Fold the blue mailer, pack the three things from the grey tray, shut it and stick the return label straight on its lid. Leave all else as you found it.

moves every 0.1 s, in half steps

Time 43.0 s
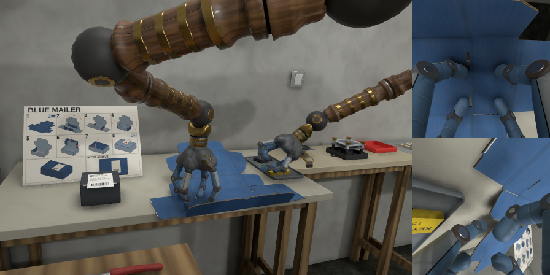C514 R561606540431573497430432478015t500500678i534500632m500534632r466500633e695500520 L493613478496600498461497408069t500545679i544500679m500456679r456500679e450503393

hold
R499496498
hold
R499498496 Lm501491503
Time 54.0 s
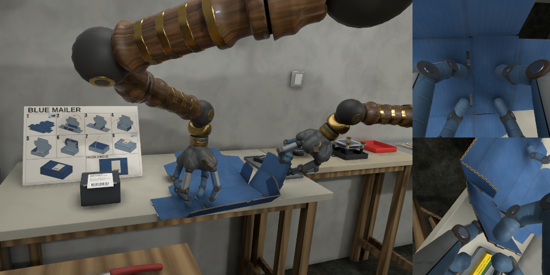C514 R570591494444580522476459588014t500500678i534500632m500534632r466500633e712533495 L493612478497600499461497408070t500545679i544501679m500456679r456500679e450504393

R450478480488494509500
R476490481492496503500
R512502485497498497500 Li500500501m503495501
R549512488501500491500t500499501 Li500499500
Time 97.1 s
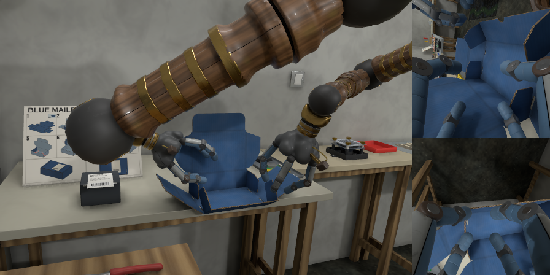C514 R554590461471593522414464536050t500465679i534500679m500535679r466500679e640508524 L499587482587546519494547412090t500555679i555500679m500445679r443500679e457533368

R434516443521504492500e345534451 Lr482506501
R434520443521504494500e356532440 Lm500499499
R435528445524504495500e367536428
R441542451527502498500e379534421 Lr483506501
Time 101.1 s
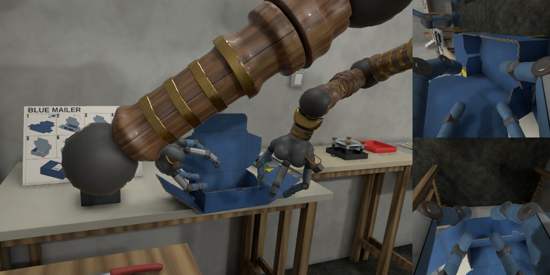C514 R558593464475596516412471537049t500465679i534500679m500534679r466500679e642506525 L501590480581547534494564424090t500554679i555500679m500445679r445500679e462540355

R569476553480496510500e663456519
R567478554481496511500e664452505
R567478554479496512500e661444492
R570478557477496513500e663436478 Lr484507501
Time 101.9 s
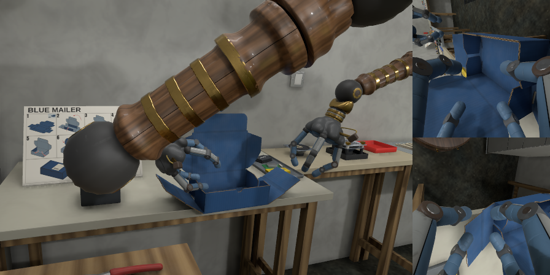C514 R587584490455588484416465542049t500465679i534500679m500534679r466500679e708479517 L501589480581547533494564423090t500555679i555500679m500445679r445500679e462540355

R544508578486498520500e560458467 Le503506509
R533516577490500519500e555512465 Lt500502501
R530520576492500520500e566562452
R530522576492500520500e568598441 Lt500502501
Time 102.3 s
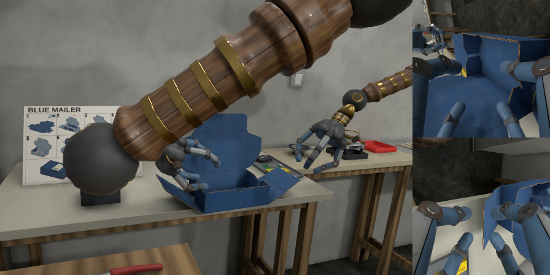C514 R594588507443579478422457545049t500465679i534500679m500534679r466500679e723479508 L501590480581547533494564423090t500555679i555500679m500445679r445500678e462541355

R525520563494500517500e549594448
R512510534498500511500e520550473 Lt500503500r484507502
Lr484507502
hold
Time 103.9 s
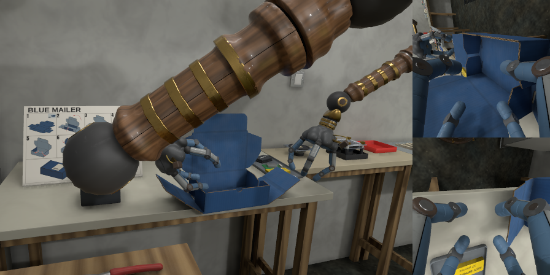C514 R594600515465593486413473541069t500455679i544500679m500544679r456500679e705472519 L501589480581548533494564423091t500555679i555500679m500445679r445500679e462541355

R481558494e430526530 Le505508507
R474548488500500500500 Lt500502500
R475520486494500517500
R479492489490500529500
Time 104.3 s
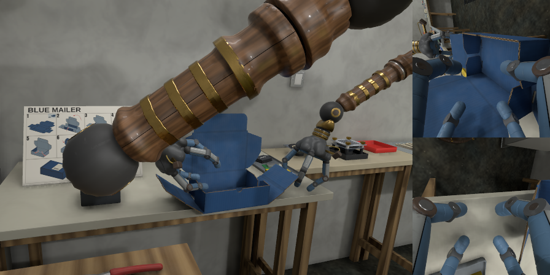C514 R589607512461591484414470542069t500455679i545500679m500544679r456500679e698479522 L501589480581548533494564423091t500555679i555500679m500445679r445500679e462541355

R482478492487500535500 Lr483506501
R482478492485500535500
R479480491486500537500
R474478488487500535500
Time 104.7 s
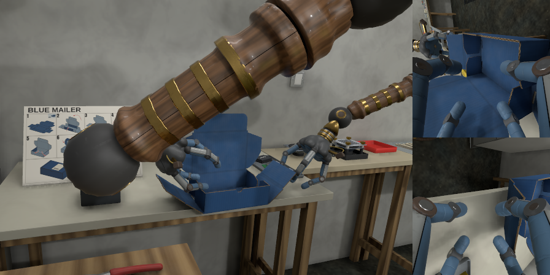C514 R583602510439575475424454545069t500455679i545500679m500544679r456500679e713494513 L501589480581548533494564423091t500555679i555500679m500445679r445500679e462541355

R458466484491500527500e527572462
R442454475494500517500e490532495
R429456469496500508500e461492527
R424466466e438472546
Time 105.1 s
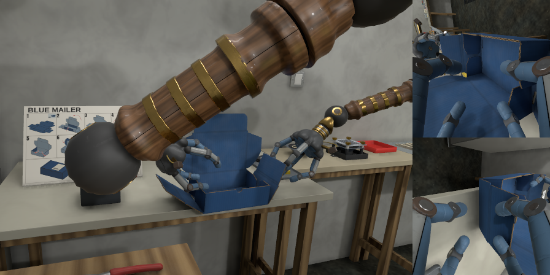C514 R570593505432567472429448547069t500455679i545500679m500544679r456500679e713501511 L501589480581548533494564423091t500555679i555500679m500445679r444500679e462541355

R422478467m500501500e421464553
R424490466501500497500e412470550
R431506468502500499500e416486539
R438520472e419500530
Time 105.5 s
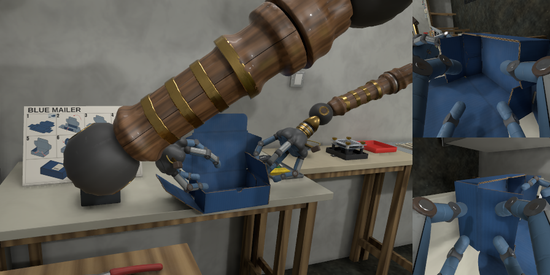C514 R554593498432568472429448547069t500455679i544500679m500544678r456500679e695495521 L501589480581548533494564423091t500555679i555500679m500445679r445500679e462541355

R456526480503500490500e408472534
R471524485509500478500e399442537
R479518491512500470500e400442530
R485514493515500467500m501502501e410460521
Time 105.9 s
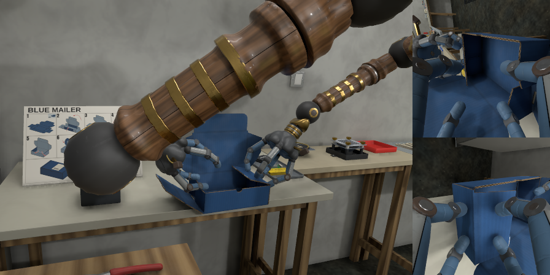C514 R548598496444580477421457544069t500455679i544500679m500544678r456500679e676486528 L501589480581548533494564423091t500555679i555500679m500445679r445500679e462541355

R488512496517500464500e407466515
R490510497516502462500e400462511
R492508496516502462500i501500501m500499500
R492508496516500462500
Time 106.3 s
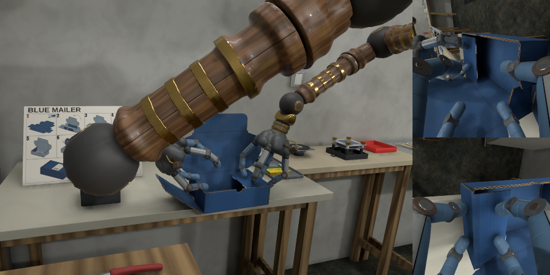C514 R547600495467594487412475541070t500455679i544500679m500545679r456500679e656478531 L501589480581548533494564423091t500555679i555500679m500445679r445500679e462541355

R492508496516500462500i501500501
R495512498517500464500e387474488
R497526499517500464500e384488481 Lr483506502
R499540498515500465500e388506475
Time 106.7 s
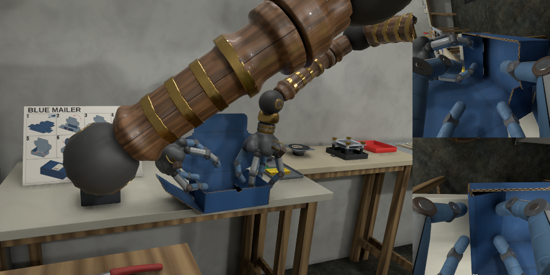C514 R546605495493600497408495539070t500455679i545501679m500545679r456500679e632473528 L501589480582547533494564423090t500555679i555500679m500445679r445500679e462540355

R499530498509500478500
R503510501
Rm499500500
hold
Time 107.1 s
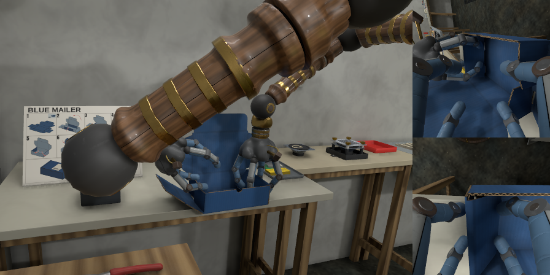C514 R546607495500600500408500539070t500455679i546501680m501545679r456500679e624474526 L501589480581547533494564423090t500555679i555500679m500445679r445500679e462541355

Ri499499499 Lt500503501r483507502
R502500499
Rt500503500i498499499r504500500
R504502500t500505500i499499500r506500500
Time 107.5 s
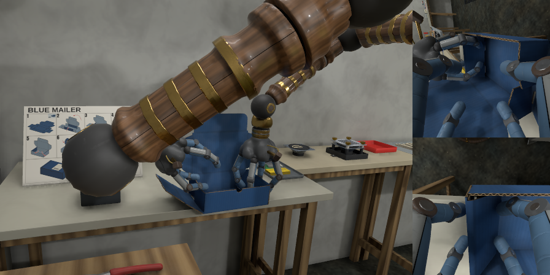C514 R546607495500600500408500539068t500457679i546501679m501545679r457500679e624474526 L501589480582547533494564423091t500555679i555500679m500445679r445500679e462541355

R507504502t500505500r506500500
R509506501t500505500r506500500
R509506501t500505500r506500500
R507506502t500505500r506500500 Lt500503500
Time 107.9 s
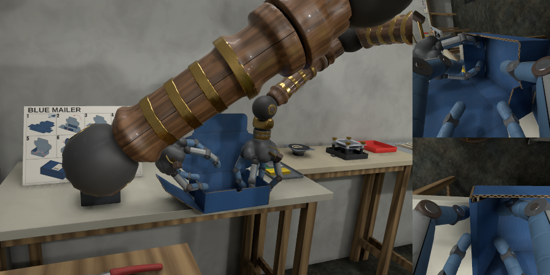C514 R547608495500600500408500539062t500464679i546501679m500545679r465500679e625475526 L501589480581547533494564423091t500555679i555500679m500445679r445500679e462541355

R507504502t500505500r506500500
R507504502500502500500t500505500r506500499
R509504501t500505500r506500499
Rt500505500r506500500
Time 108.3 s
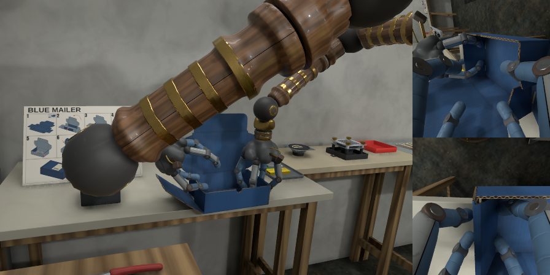C514 R548609496499600500408499540056t500470679i546501679m500546679r472500679e626475526 L501589480582547533494564423091t500555679i555500679m500445679r445500679e462541355

R504500500t500505500r505500500
R504498500t500505500r505500500
R504496500t500505500r506500500
R504496500t500505500r503500500
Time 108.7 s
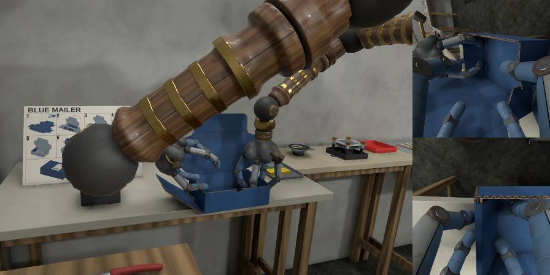C514 R549609496499600500408500540050t500476679i546501679m501546679r476500680e626475527 L501589480582547533494564423091t500555679i555500679m500445679r445500679e462541355

R504496500t500505500r500500499 Lr483507501
R504496500t500501499i498499499m499498499r503500498
Rt500508495i484499495m499484495r516500492
R503498501t500516490i472499489m499472489r527500485
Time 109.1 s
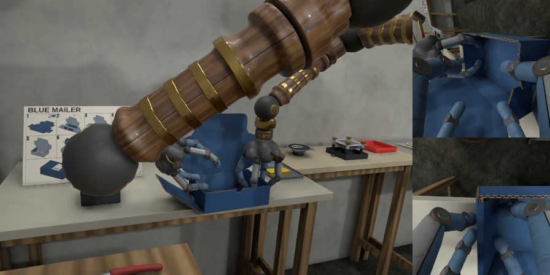C514 R549608496500600500408500540038t500481677i539501677m501539677r482500677e626475527 L501589480581547533494564423091t500555679i555500679m500445679r445500679e462541355

Rt500522487i466499484m499466484r533500479
Rt500516491i478498490m498478490r525502484 Lt500503501
Rt500512493i489494495m495489495r518504489
Rt500513492i491491497m493491497r519504487
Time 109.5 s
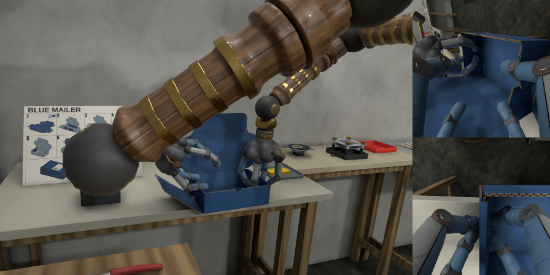C514 R549608496499600500408499540022t500486675i527504673m504527673r488498674e627474527 L501589480581548533494564423091t500555679i555500679m500445679r445500679e462541355

Rt500514490i490491495m493490495r522504484
Rt500515490i488491495m492489495r524504483
Ri489490495
hold
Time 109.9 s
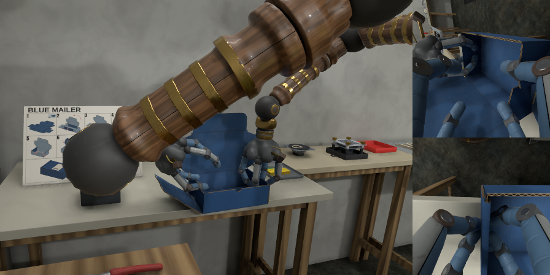C514 R550608496500600500408500540014t500489673i524500672m500523671r490499673e627475527 L501589480581548533494564423091t500555679i555500679m500445679r444500679e462541355

Rt500511492r523502482 Lr484506501
R497506497i491495495r524501482
R497516497m495493497r523501483
R499522496m494494497
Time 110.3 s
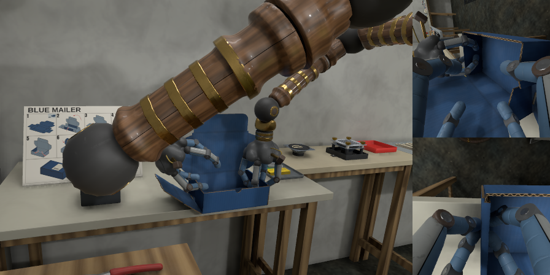C514 R549610496500600500408500540014t500489672i524499671m500522671r490499673e626476527 L501589480581548533494564423091t500555679i555500679m500445679r444500679e462541355

R499526498i492495496r521502484
R499522498i488501494m500489494r520501486e488514496 Lr485506501
R499510498m500490494
R500500500i489500494 Lr486506501
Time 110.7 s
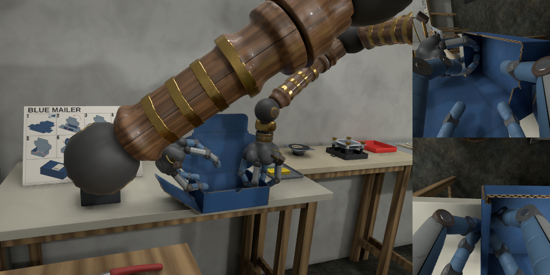C514 R550610496500600500408500540013t500489672i522502671m501522670r491499672e626476526 L501590480581547533494564423090t500555679i555500679m500445679r444500679e462540355

R502492499t500510494
R501490497i490498494m498490495
R501492497i490497494 Lt500504500
hold
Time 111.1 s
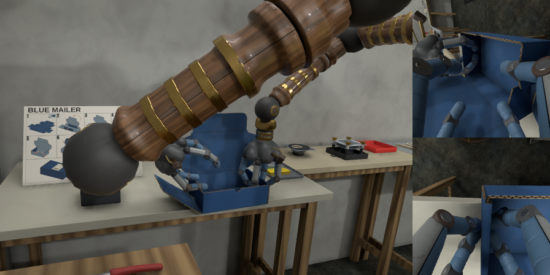C514 R550609496500600500408500540013t500489672i522502671m502522671r491499672e626475527 L501590480581547533494564423091t500555679i555500679m500445679r445500679e462541355

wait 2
Lt500504501
Lr484506502
R502498499500500500500m497490494
hold
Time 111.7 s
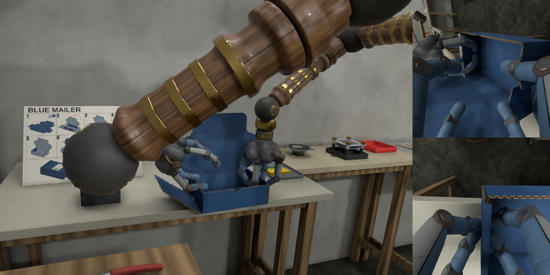C514 R550609496500600500408500540013t500489672i522502671m501522671r491499672e626475527 L501589480581547533494564423091t500556679i555500679m500445679r445500679e462540355

Ri490496494
R500502500
R500508500 Lt500503501
hold
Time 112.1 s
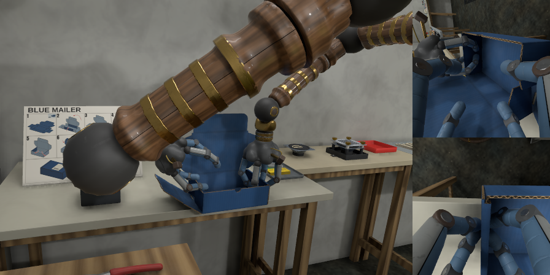C514 R550610496500600500408500540013t500489673i522502671m501522671r491499672e626475527 L501589480581547533494564423091t500556679i555500679m500445679r444500679e462541355

R499502498
Lr485505502
hold
Rt500509494i491497495m497491495r518501487
Rt500504498i496498498m499496498r509500495
R500498500t500499500i501500500m500501500r500500501 Lt500502500
Rt500499500r499500500
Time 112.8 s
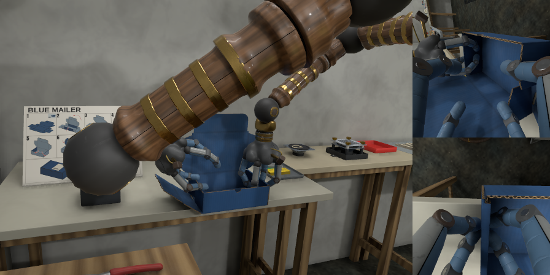C514 R549610496500600500408500540015t500488673i523502671m502523671r490499673e626476527 L501590480581547533494564423091t500556679i555500679m500445679r445500679e462541355

Rt500499499i502500500m500502500r499501499
Rt500499499i502500500m500502500r498501499
Rt500497499i504500500m500504500r497501499 Lr485506501
Rt500484503i516499505m499516505r479501503
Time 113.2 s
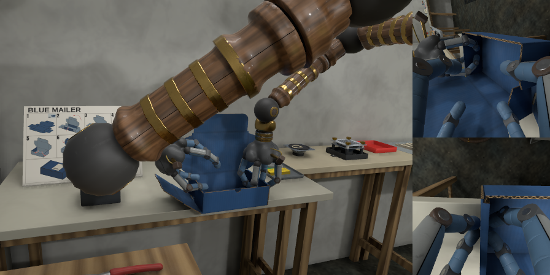C514 R549610496500600500408500540020t500485673i525502671m502525671r487498673e626476527 L501590480582547533494564423091t500555679i555500679m500445679r445500679e462541355

Rt500478504i520498506m499520506r469502504
Rt500479505i517498506m499517506r475501505
Rr488501503
Ri503500502m499503502r498500502
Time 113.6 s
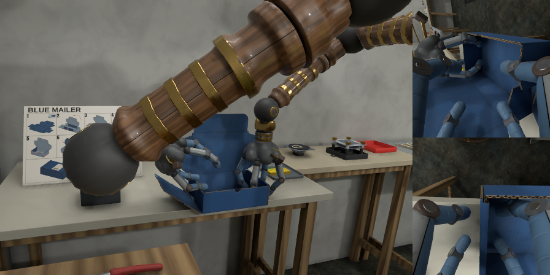C514 R549610496500600500408500540063t500461678i545500678m501545678r459500678e626476527 L501590480582547533494564423091t500555679i555500679m500445679r445500679e462541355

Ri499500501m499499501 Lr485506501
Ri497500501m500498501
Ri496500500m500496500
R502498499i496500500m500496500 Lt500503500
R502496499
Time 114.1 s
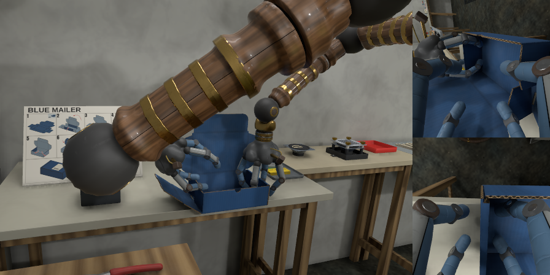C514 R549610496500600500408500540062t500460679i542500679m500542679r459500679e626476527 L501590480582547533494564423091t500555679i555500679m500445679r445500679e462541355

R500484496
R498464494500502500500 Lt500503501
R501440497501502502500e504458500
R510424503e520440503
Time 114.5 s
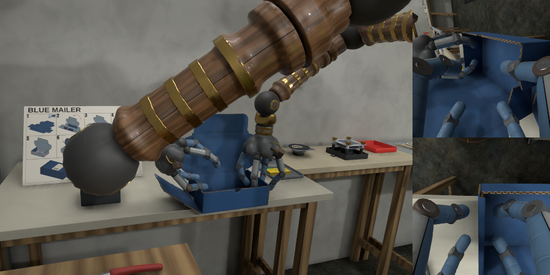C514 R549602496499600501409499541061t500460679i541500679m500541679r459500679e627470527 L501590480582547533494564423091t500555679i555500679m500445679r445500679e462540355

R524438513501500504500
R536468523503500508500
R532494522
R517514511
